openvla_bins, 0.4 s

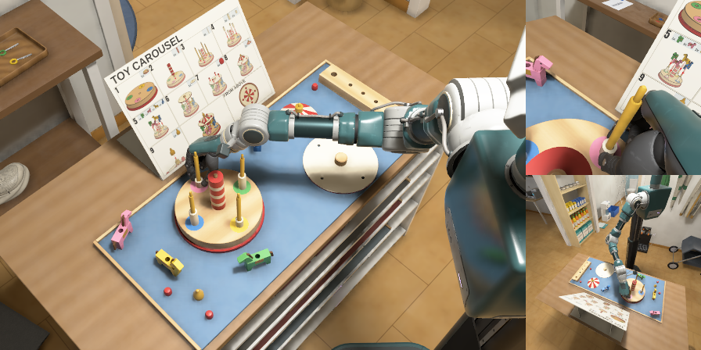R -153 10 1347, -19 79 58, -88 -40 26, 6, tips 15 33 124, 15 63 125, 7 44 68, -10 41 61, -22 40 55. Base. Camera 1193, 1 -56 -83

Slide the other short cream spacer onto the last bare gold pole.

128 128 128 128 128 128 24 128 123 129 127 134 129 128 128 128 128 128 128 128 128 128 128 128 128
